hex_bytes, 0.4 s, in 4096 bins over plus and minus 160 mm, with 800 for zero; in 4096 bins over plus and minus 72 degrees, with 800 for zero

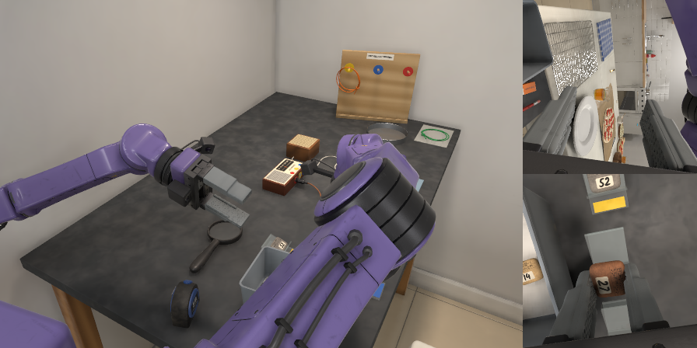R 133 563 656, -19 98 10, 46 0 89, 30. L -35 406 553, 85 25 -47, 7 -93 -36, 64. Camera 655, 0 53 85, 100 0 0

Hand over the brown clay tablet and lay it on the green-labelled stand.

800802888800800800FFF80080080080080080051E
